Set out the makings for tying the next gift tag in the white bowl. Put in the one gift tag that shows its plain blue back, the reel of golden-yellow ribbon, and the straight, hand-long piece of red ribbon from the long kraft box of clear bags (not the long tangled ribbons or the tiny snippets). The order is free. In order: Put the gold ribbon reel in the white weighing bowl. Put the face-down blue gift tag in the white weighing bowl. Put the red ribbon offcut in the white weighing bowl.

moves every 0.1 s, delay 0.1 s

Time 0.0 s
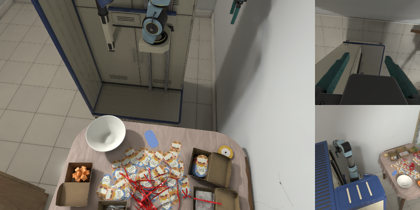C557 R605682511501600499488499401080e524581496

hold
R499500495500501500500
R498502488500503500500
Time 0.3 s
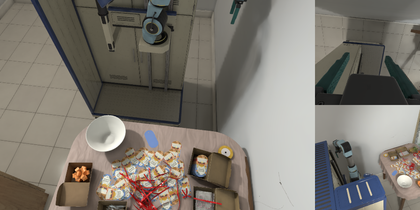C557 R605682511501600499488499401080e524581496

R497505476500506500500
R496507464500508500500
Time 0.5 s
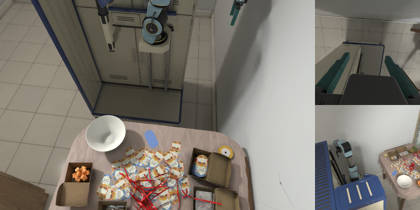C557 R604683507501600499485499401080e524580496

R495508455500510500500
R494509450500512500500
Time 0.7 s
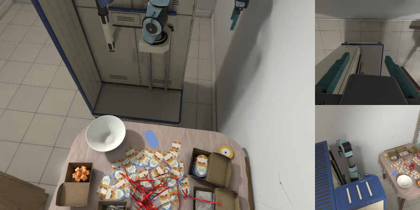C557 R603685498501600499478499402080e523580495

R494510448500513500500
R494510448500513500500
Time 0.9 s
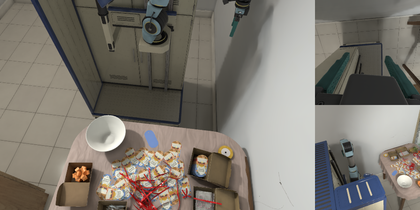C557 R602687487501600499469500405080e523580493

R494510448500513500500
R494510448500512500500
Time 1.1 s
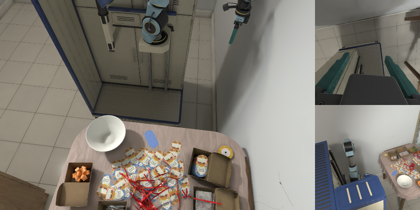C557 R601689476500600500460500409080e524581490

R494510449499512500500
R494510448499513500500
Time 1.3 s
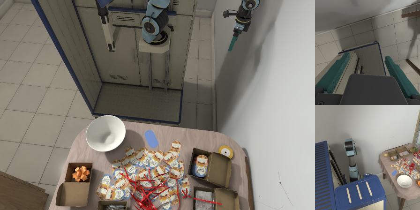C557 R600691467500600500453500412080e525582487

R494510448499513500500
R494511448500512500500
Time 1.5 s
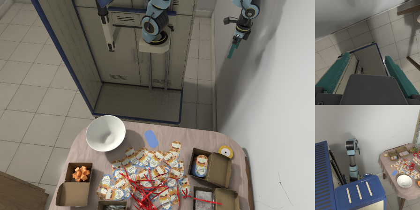C557 R599693456500600500445500417080e527583483

R494510448500512500500
R494510448499512500500
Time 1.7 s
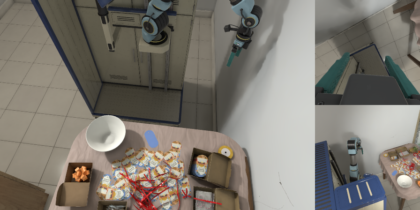C557 R597696441500600500435500424080e530584478

R494510449499512499500
R494510449500513499500
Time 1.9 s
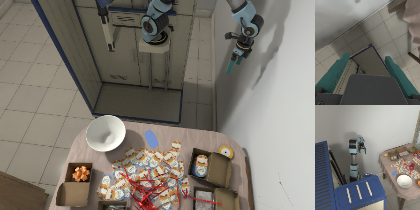C557 R596699430500600500429500430080e532587473

R494510448500513500500
R495510449500512500500
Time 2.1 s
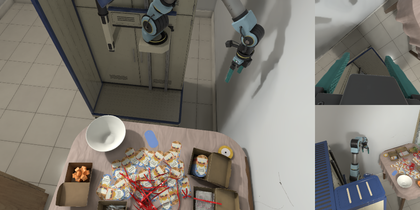C557 R594701418500600500422500438080e534589468

R494510448499512500500
R494510449499512500500
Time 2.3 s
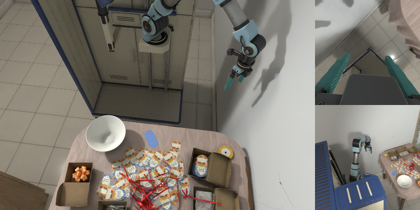C557 R593703407500600500416500445080e537593462

R494510449500513500500
R494510448500513500500
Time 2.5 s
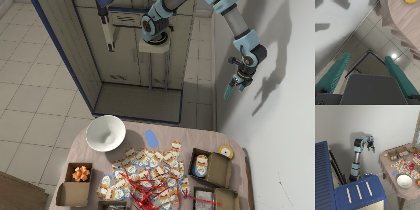C557 R592706396500600500412500453080e540597456

R494510449499512500500
R494510449499512499500
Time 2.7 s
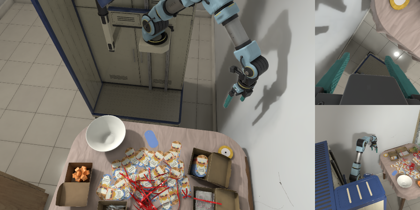C557 R591708384500600500407500462080e542602449

R494510449500512499500
R494511449500512500500
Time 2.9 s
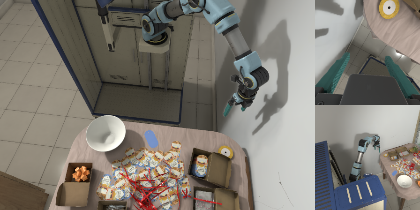C557 R590710375500600500405500469080e543608442

R494512451499512500500
R494513453499512500500
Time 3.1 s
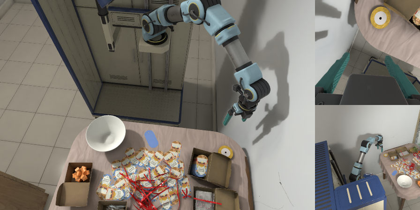C557 R588713361500600500402500480080e545616435

R495516457500511500500
R495521460500511500500
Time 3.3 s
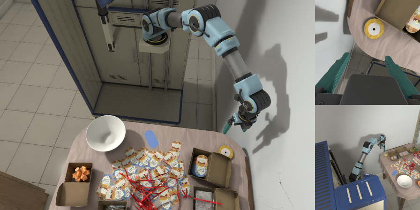C557 R587716351500600500401500489080e546625428

R496527470499510499500
R497532481499510499500
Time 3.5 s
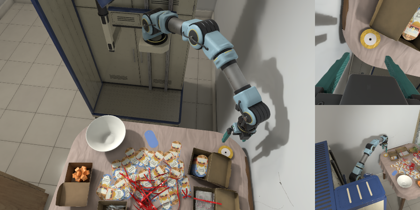C557 R586721343500600501400500497080e546635422

R499533491499509500500
R500533497499508500500
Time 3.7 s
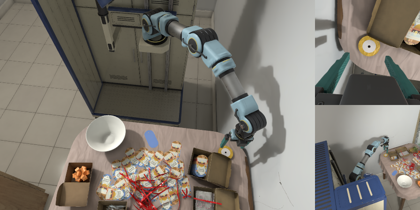C557 R586729340500600500400500504080e547643418

R500527500500506500500
R500518500500503500500
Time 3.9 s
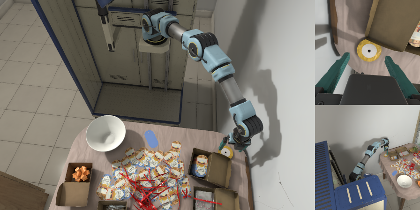C557 R586736339500600500401500510080e547647417

R500509500
hold
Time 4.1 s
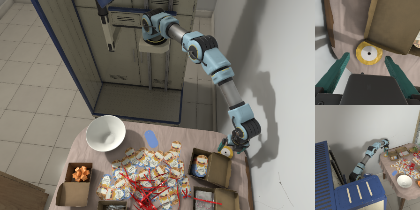C557 R586740339500600500401500512080e548650416

R500500501
hold
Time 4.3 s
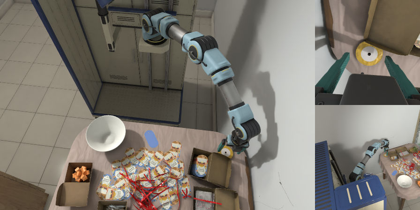C557 R586740339500600500401500512080e548650416

hold
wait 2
R499497501
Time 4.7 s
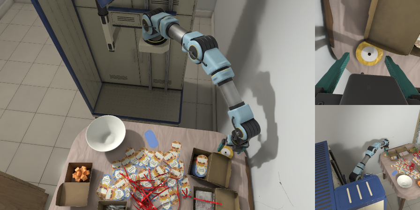C557 R586740339500600500401500512080e548650416

hold
hold
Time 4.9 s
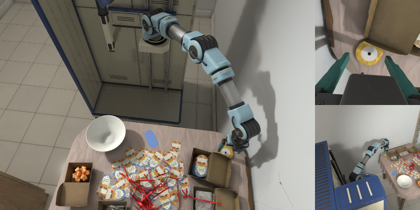C557 R586740339500600500401500512080e548650416

hold
R498504501
R496509502
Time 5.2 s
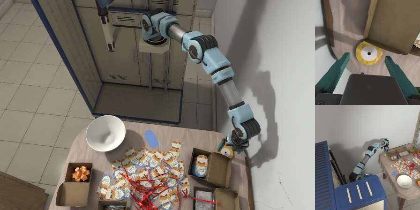C557 R586740339500600500401500512080e548650416

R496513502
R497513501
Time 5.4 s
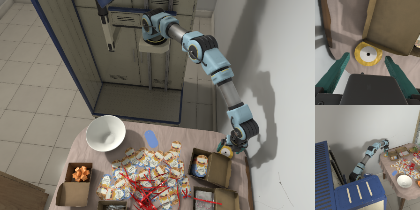C557 R585741339500600500401500511080e548650416

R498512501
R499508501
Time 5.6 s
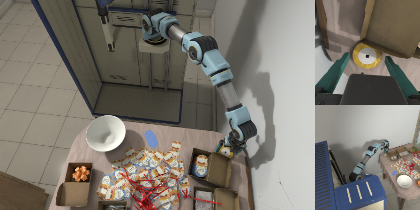C557 R584744340500600500401500511080e548651416

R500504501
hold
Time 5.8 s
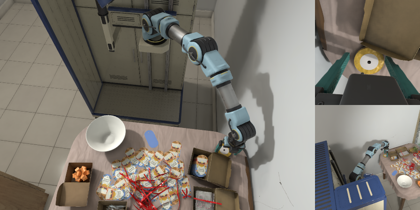C557 R584746340500600500401500511080e548651416

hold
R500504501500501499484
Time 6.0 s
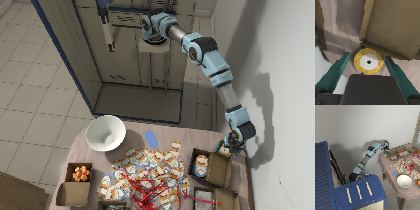C557 R584746340499600500401499511080e548652416

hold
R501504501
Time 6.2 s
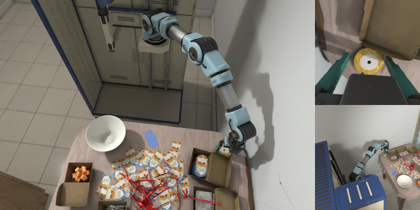C557 R584746340499600500401499512080e548652416

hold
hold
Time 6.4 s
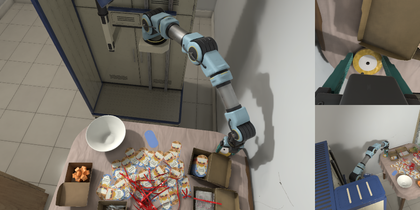C557 R583746340499600500401499513065e548652416

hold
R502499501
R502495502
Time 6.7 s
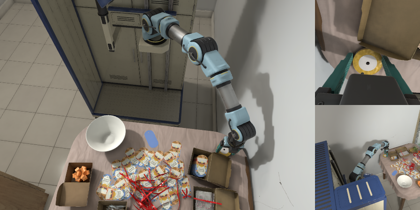C557 R583746340499600500401499513065e548652416

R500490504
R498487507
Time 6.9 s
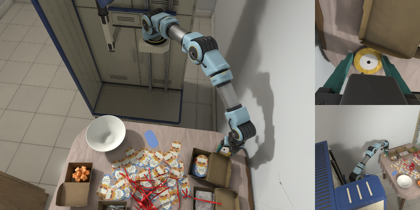C557 R584745340500600500401499512064e548651416

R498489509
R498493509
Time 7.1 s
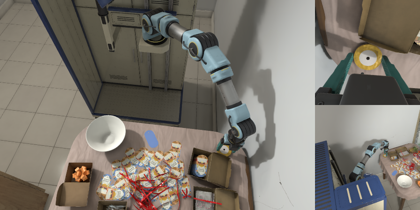C557 R583743342500600500401500512064e548647417

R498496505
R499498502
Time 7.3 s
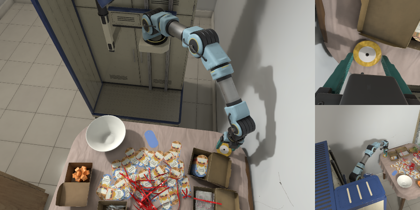C557 R583742344500600500401500512064e548644418

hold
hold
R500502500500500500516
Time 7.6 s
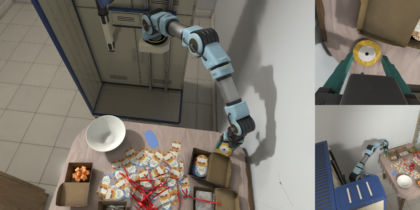C557 R583742344500600500401500512064e547643419

R500505500
R500506500
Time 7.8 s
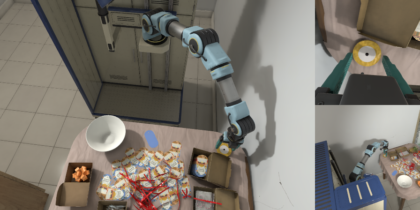C557 R583743344500600500401500512072e548643418

R500506500
R499507501
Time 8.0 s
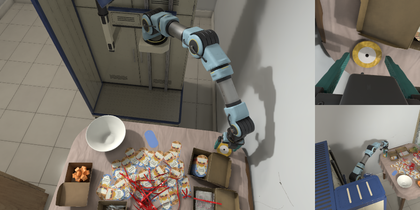C557 R583744344500600500401500512080e548644418

R499507501
R500506500
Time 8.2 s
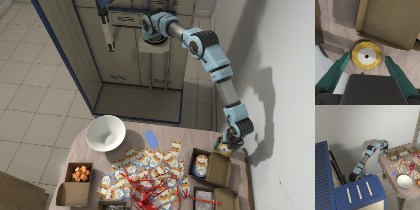C557 R583746344500600500401500512080e548645418

R500505500
R500503500
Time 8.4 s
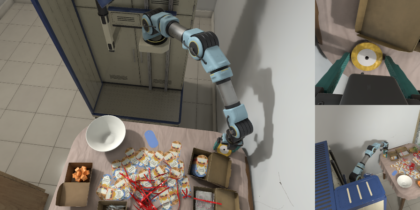C557 R583747344500600500401500512080e548646418

hold
hold
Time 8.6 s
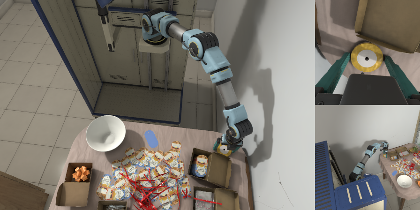C557 R583748344500600500401500512080e548647417

hold
R499499501500500500484
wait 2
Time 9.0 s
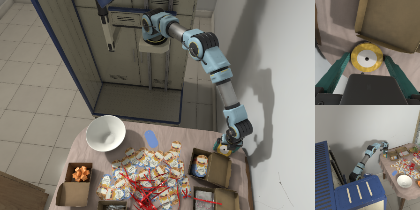C557 R583748344500600500401500512079e548647417

hold
hold
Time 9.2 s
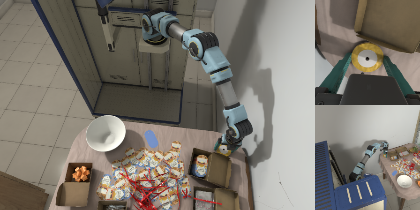C557 R583748344500600500401500512070e548647417

hold
R500498500500500500490
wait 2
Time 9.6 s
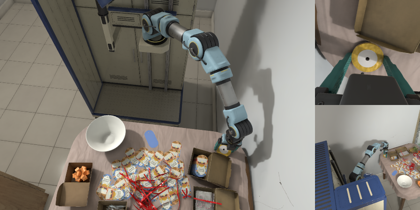C557 R583748344500600500401500512070e548647417

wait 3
R498492502500499500500
R496482503
